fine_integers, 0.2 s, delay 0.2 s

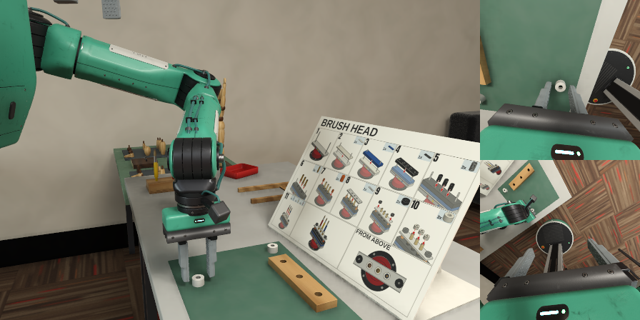R 396 -153 453, 0 0 -100, 0 -100 0, 110. L 474 24 25, 0 0 -100, -93 -38 0, 36. Base. Camera 574 -591 381, -4 97 -24, 100 4 -1
39608,-15307,45297,31414,0,-30,11000,47384,2417,2468,26033,-17541,57,3576,0,0,0

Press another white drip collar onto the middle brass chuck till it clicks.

39596,-15326,45294,31406,1,-32,11000,47306,2453,1580,26017,-17550,79,3576,1,-13,1
